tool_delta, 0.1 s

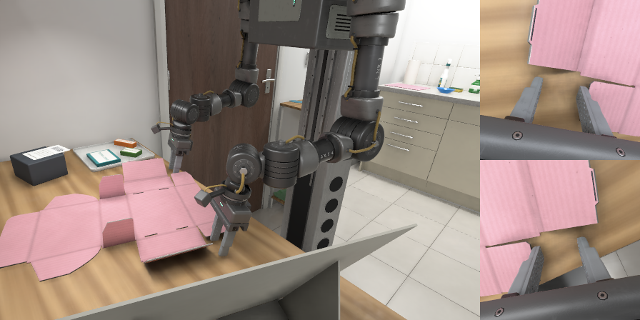R -211 450 926, -18 97 -13, -45 3 89, 45. L -23 451 541, -22 97 -6, -43 -4 90, 45. Base. Camera 468, 2 40 92, 100 -6 0

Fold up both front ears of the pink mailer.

R506481475500500500501 L506519475500500500501 B500500500
